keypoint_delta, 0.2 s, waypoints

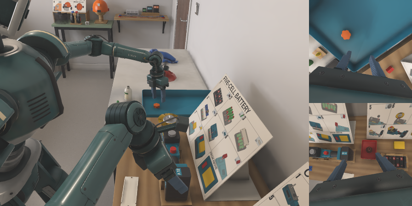R 62 434 407, 51 84 16, 30 0 -95, 88. L 45 605 1067, 11 99 -2, 67 -9 -74, 55. Base. Camera 1511, 2 51 86, 100 -4 0

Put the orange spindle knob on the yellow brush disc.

R500500500 L504526546490506510475498495 B500500500
